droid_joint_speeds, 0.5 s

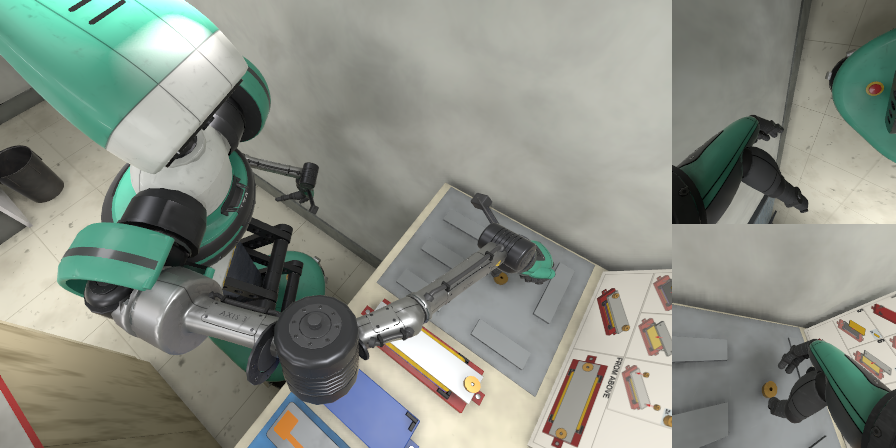R joints 111 16 -113 62 92 -44 29, 694 -31 919, 0 0 -100, 93 36 1, 45, tips 15 16 124, 23 76 125, 6 77 125, -10 40 66, -21 39 60. L joints -34 9 5 121 -7 -98 24, 96 308 605, -80 -2 -60, -51 -51 69, 96, tips 15 12 123, 21 -106 124, 4 -106 125, -13 -107 122, -28 -104 102. Torso joints 212. Base. Camera 385 -340 1574, -10 50 -86, 99 13 -4

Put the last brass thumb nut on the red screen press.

[-0.03, 0.00, -0.01, 0.02, -0.04, 0.03, 0.03, 0.53, 0.000, 0.000, 0.000, 0.000, 0.000, 0.000, 0.000, 0.000, 0.000, 0.000, 0.000, 0.000, 0.000, 0.000, 0.000, 0.00, 0.00, 0.00, 0.00, 0.00, 0.00, 0.00, 0.00, 0.000, 0.000, 0.000, 0.000, 0.000, 0.000, 0.000, 0.000, 0.000, 0.000, 0.000, 0.000, 0.000, 0.000, 0.000, 0.000, 0.000, 0.000, 0.000]
